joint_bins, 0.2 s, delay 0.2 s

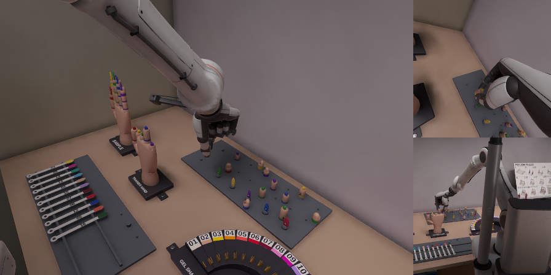R joints -27 37 97 54 20 -81, 645 381 94, 3 3 -100, 64 77 4, 1, tips 21 51 176, 23 84 177, 9 62 91, -14 59 80, -31 59 73. Torso joints 519. Base. Camera 372 -213 548, 34 77 -54, 92 -40 2

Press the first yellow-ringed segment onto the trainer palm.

122 122 130 71 128 200 0 128 128 128 128 128 128 128 128 128 128 128 128 128 128 128 128 128 128 128
